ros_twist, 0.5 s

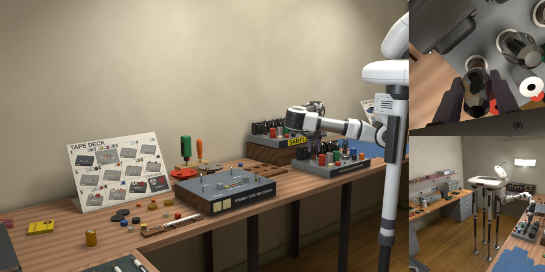R 667 -89 122, 0 0 -100, -46 -89 0, 36. Base. Camera -560 1444 610, 81 -55 -21, -57 -82 -3

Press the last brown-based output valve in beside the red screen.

twist: {linear: {x: 0.001, y: 0.001, z: -0.040}, angular: {x: 0.00, y: 0.00, z: -0.01}}
gripper: {position: 0.000}
cmd_vel: {linear: {x: 0.000, y: 0.000}, angular: {z: 0.000}}
